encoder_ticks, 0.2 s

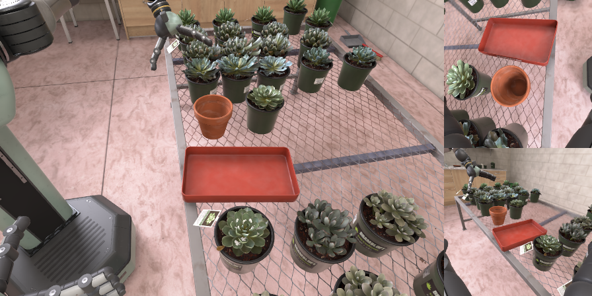R joints 51 36 -31 93 -64 35 131, 559 -24 421, -6 100 -7, 98 7 16, 126, tips 0 -100 127, 23 100 130, 0 100 130, -23 100 130. L joints 100 136 -77 119 -73 27 122, 279 576 345, 65 -22 -73, -63 -70 -35, 126, tips 0 101 125, 23 -102 129, 0 -102 129, -23 -102 129. Torso joints 615. Camera 816 -37 801, -35 57 -74, 84 55 3
2625,2458,1697,3104,1319,2445,3533,126,0,-100,127,23,100,130,0,100,130,-23,100,130,3186,3599,1169,3401,1214,2352,3439,126,0,101,125,23,-102,129,0,-102,129,-23,-102,129,615

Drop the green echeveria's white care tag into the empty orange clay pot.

2625,2458,1697,3103,1319,2445,3533,126,0,-103,125,23,102,128,0,102,128,-23,102,128,3186,3600,1169,3401,1214,2352,3439,126,0,102,124,23,-102,128,0,-102,128,-23,-102,128,615
